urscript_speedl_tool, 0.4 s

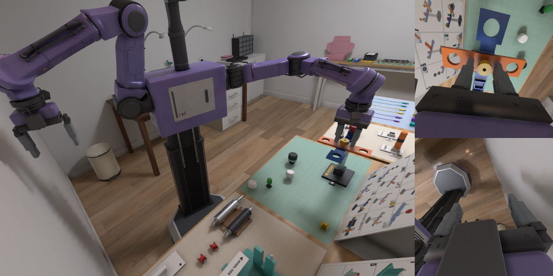R -478 284 476, 0 100 0, -88 0 -48, 94. L 460 430 591, -1 100 -1, -70 0 72, 39. Base. Camera 682, -5 53 85, 100 10 0

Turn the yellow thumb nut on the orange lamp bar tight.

speedl(in_tool([0.000, 0.000, 0.000, 0.00, 0.00, 0.00]), a=5) # right
rq_move(0) # right
speedl(in_tool([0.002, 0.002, -0.002, 0.00, 0.00, 0.00]), a=5) # left
rq_move(254) # left
set_base([0.000, 0.000, 0.000])
